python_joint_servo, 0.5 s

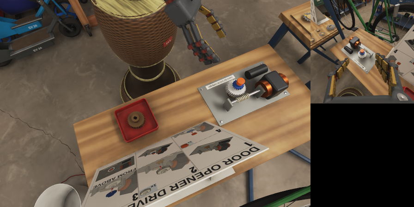R joints 32 -20 40 128 91 33 48, 466 -91 224, 67 23 -71, 33 -94 1, 90. Torso joints 264. Camera 601 -447 643, -31 24 -92, 73 68 -7
arm.servo_j([0.555, -0.344, 0.692, 2.238, 1.581, 0.577, 0.830])
arm.gripper.move(0.090)
torso.move(0.264)

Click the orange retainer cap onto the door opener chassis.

finish()
